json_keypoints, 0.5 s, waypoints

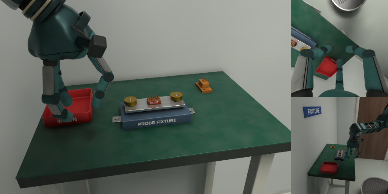R 331 350 118, 0 0 -100, -51 86 0, 44, tips 0 -34 152, 25 14 152, -25 14 152. Base. Camera 17 134 326, 84 24 -48, 25 -97 -4
{"arm": {"points": [331.2, 349.3, 238.4, 347.5, 322.1, 118.2, 314.6, 377.5, 118.5], "thumb": [0.0, -33.7, 152.3], "index": [25.1, 14.5, 152.3], "middle": [-25.1, 14.5, 152.3]}, "base": [0.0, 0.0, 0.000]}

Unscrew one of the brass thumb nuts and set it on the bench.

{"arm": {"points": [330.8, 349.6, 238.1, 345.7, 324.6, 118.0, 315.7, 375.8, 118.2], "thumb": [0.0, -27.8, 152.6], "index": [24.1, 14.5, 152.3], "middle": [-24.1, 14.5, 152.3]}, "base": [12.4, -0.1, -0.015]}
